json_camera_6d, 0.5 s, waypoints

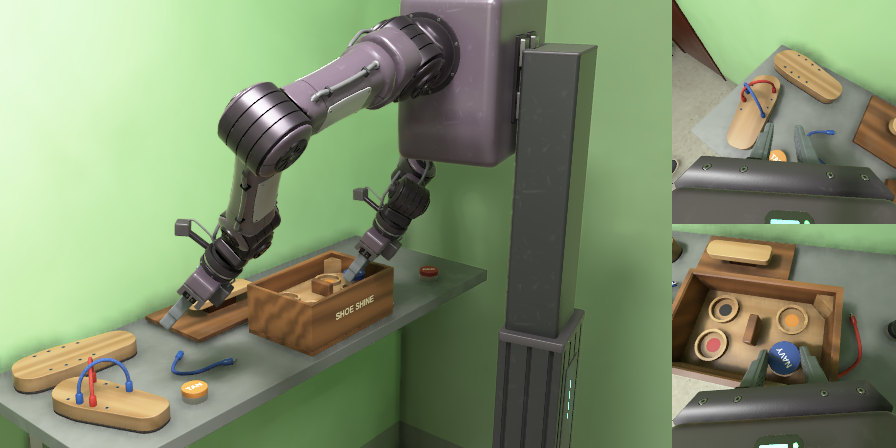R 40 99 1711, -50 72 48, 41 -28 86, 44. L -279 158 1396, -65 68 34, 17 -30 94, 29. Base. Camera 729, 0 -95 -31
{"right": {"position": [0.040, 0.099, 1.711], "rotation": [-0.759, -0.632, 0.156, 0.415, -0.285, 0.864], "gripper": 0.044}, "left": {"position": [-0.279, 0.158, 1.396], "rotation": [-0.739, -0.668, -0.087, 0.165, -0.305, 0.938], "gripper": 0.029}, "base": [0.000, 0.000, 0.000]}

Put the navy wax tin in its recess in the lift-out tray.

{"right": {"position": [0.038, 0.105, 1.713], "rotation": [-0.760, -0.631, 0.154, 0.412, -0.285, 0.866], "gripper": 0.034}, "left": {"position": [-0.280, 0.158, 1.396], "rotation": [-0.739, -0.668, -0.087, 0.165, -0.305, 0.938], "gripper": 0.029}, "base": [0.000, 0.000, 0.000]}
